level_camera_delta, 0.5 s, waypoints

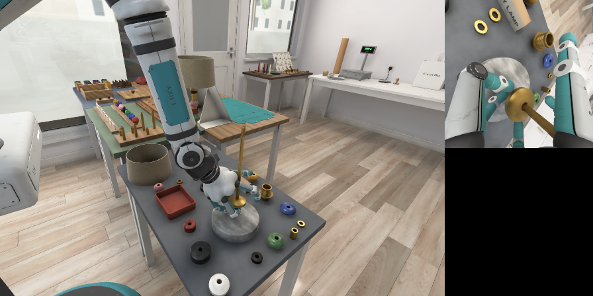R 64 451 489, 55 81 21, 57 -18 -80, 58, tips 0 -26 130, 99 -32 140, 35 49 142, -15 20 131, -27 -9 147. Base. Camera 528, 2 48 88, 100 -4 0

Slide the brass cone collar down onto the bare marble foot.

R500514499500500500499t500500500i500499499m500500501r500500500l500500500
